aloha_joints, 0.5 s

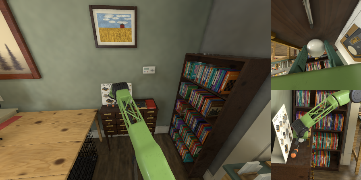R joints -8 64 63 -41 77 -50, 1049 -10 20, -15 -67 -73, 97 -23 0, 50. Torso joints 632. Camera 28 168 744, 86 -26 -43, -29 -96 0
[-0.146, 1.115, 1.092, -0.717, 1.336, -0.874, 0.48, 0.632]

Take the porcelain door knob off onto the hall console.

[-0.146, 1.115, 1.092, -0.717, 1.336, -0.875, 0.65, 0.632]
